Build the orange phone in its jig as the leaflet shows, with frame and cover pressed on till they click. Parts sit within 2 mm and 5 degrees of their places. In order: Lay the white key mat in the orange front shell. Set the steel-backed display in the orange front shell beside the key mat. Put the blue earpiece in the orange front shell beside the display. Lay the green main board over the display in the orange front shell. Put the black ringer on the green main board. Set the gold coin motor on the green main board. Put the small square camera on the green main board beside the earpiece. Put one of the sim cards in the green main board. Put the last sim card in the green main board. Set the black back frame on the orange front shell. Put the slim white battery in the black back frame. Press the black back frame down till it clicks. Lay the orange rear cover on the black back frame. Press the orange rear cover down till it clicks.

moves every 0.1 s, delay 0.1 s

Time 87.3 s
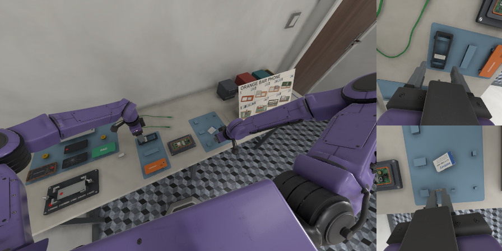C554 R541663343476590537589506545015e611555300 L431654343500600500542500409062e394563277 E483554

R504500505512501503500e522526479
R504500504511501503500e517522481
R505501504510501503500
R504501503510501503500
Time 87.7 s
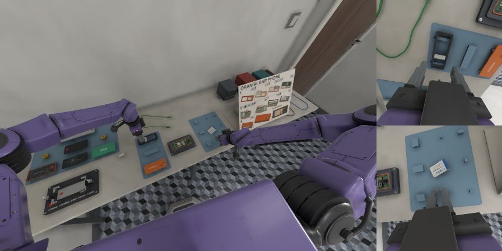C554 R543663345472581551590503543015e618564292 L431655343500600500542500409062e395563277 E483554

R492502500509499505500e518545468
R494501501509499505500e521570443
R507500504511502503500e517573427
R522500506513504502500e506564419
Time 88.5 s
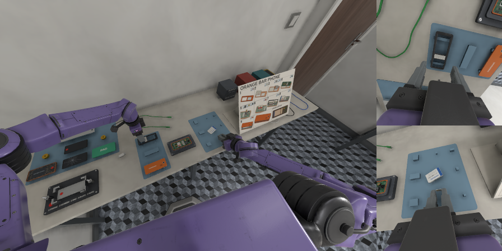C554 R547663348467561572591500541015e617610245 L431655343499600500542500409062e394564277 E483554

R501500501505501501500
hold
hold
hold
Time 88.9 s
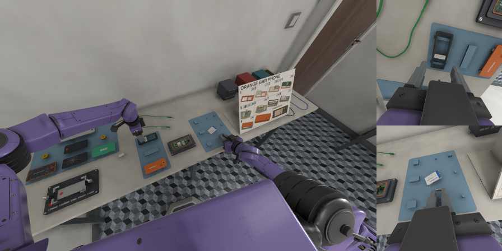C554 R547663348467555577592499540015e613614239 L431654343500600500542500409062e395563277 E483554

R500504500500500501500
R500508499
R500510500
R500509500
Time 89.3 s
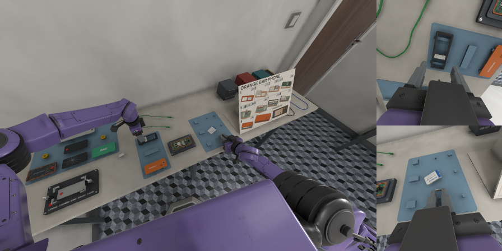C554 R548665348466555577592500540015e612615239 L431654343500600500542500409062e395563277 E483554

R500506500
R501504500e497502498
Re497502498
hold
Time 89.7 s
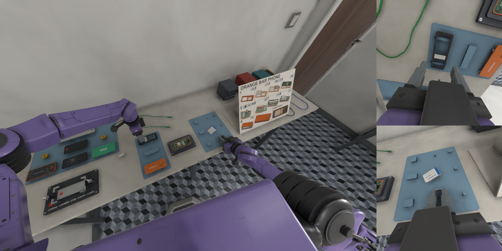C554 R548668348466555577592500540015e611616238 L431654343500600500542500409062e395563277 E483554

hold
hold
R500500500500500500510
R500500500500500500509
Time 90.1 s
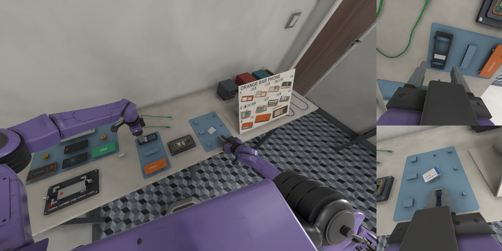C554 R548668348466555577592500540016e611617238 L431655343500600500542500409062e395564277 E483554

hold
hold
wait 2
R500498500
R500495500
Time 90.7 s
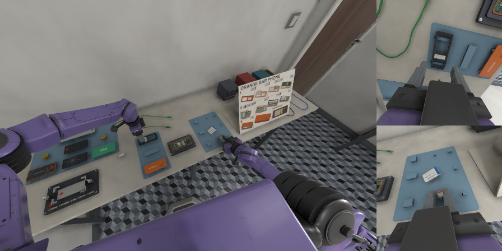C554 R548668348466555577592500540024e611616238 L431655343500600500542500409062e395564277 E483554

R500491500
R500488499
R499489499
hold
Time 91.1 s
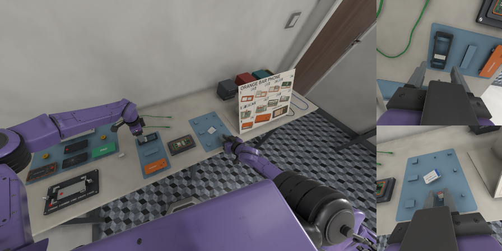C554 R548664348466555577592500540024e612615238 L431655343500600500542500409062e395564277 E483554

hold
hold
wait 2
R496496494486496498505
R491492487472493496509
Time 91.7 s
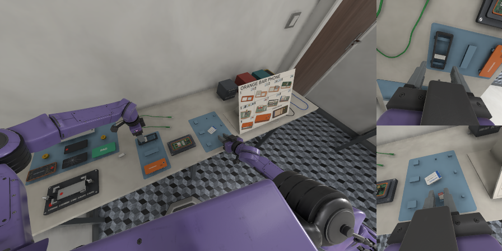C554 R547663348466556576591501540024e615613241 L431654343500600500542500409062e395564277 E483554

R487490483461490493500
R486491482458489491500
R490493488464491490500e506425592
R497496495474494489500e491417581
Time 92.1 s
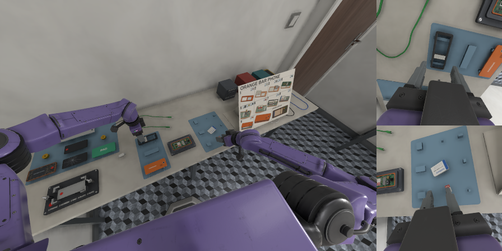C554 R543660342465586538587514548033e624587274 L431654343499600500542500409062e394563277 E483554

R504499501482496489500e478418569
R506500504485497490500e469431557
R502501503485497491500e465451547
R504502507482496487500
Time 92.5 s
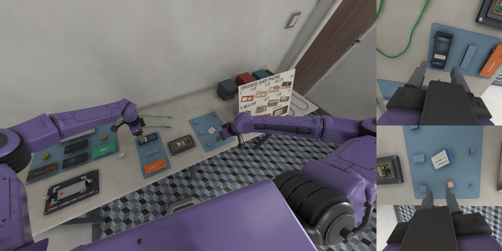C554 R544660342476596514586514549033e615562297 L431655343499600500542500409062e395564277 E483554

R508503513475493480500e441470555
R508504517469491475500e426483560
R505503517467491476500
R502501513473493481500
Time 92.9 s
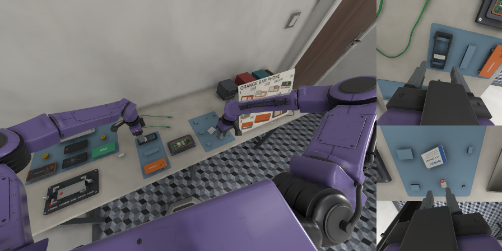C554 R547661347503598480584508553033e590554317 L431654343499600500542500409062e394563277 E483554

R501499507484496490500
hold
hold
hold
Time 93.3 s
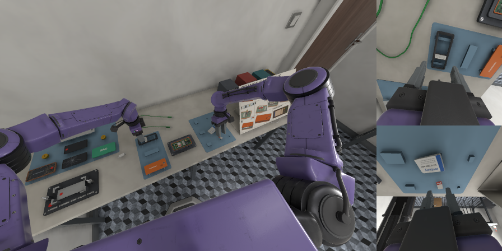C554 R548661350517591462582508556033e581556322 L431654343500600500542500409062e395563276 E483554

hold
R499500501
hold
R499499501
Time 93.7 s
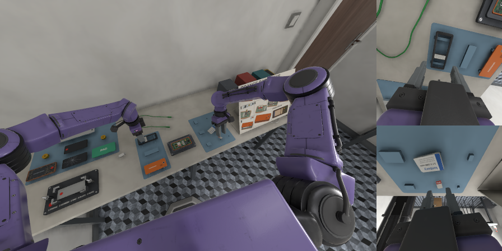C554 R548661350517591462583508556033e581556322 L431654343500600500542500409062e395563276 E483554

hold
hold
hold
R499505499503508497496
